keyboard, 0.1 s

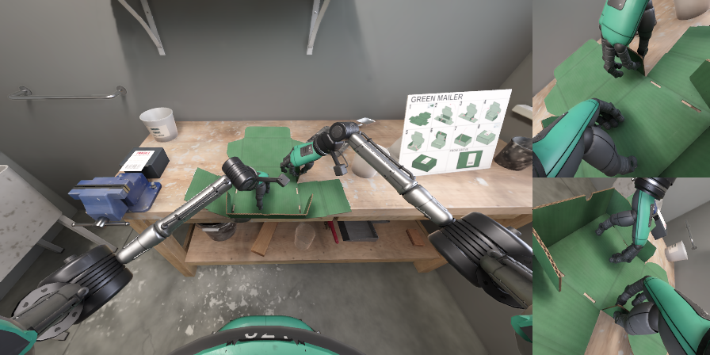R 123 447 465, 11 94 31, -99 10 5, 18, tips 16 46 123, 22 57 122, 4 100 125, -12 88 122, -27 70 109. L -10 485 379, 9 99 -7, -22 -5 -97, 59, tips 15 -9 125, 21 -84 126, 4 -82 124, -12 -85 121, -28 -87 109. Base. Head 0 43. Camera 504, 0 71 70, 100 0 0

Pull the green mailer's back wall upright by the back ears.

R> a1 f1 s7 i2 e1 l2 x15 L> z10 middle 1 -1 -1
